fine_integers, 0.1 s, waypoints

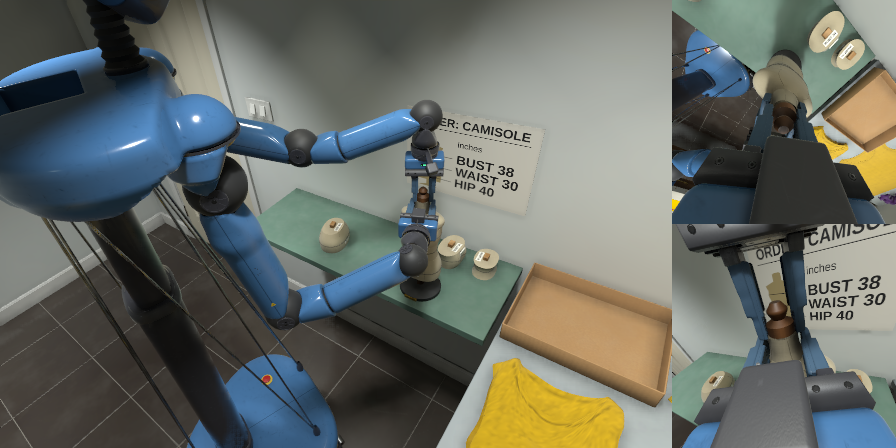R 591 -202 1122, 74 67 0, 67 -74 0, 45. L 591 -202 1154, 0 0 -100, 75 -66 0, 32. Base. Camera -30 -875 1778, 36 70 -61, 84 -53 -10
59114,-20185,112220,-17952,-6896,-17917,4506,59142,-20189,115409,-28643,-12878,6,3151,0,0,0

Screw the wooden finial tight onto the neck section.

59011,-20204,112274,-17901,-6928,-17886,2945,59262,-20194,115423,-30856,-5835,5,2040,-26,47,-3
